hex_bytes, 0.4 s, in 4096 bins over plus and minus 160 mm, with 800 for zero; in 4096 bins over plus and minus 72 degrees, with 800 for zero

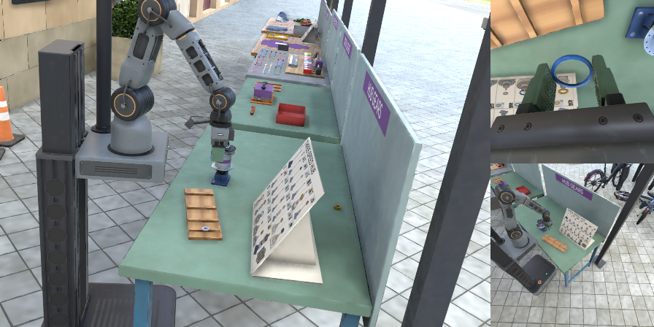R -25 601 1541, 0 100 0, -7 0 100, 47. Base. Camera 1617, 4 37 93, 99 -11 0

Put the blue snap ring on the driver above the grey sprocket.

72DC5E6B08008008009C2800800800
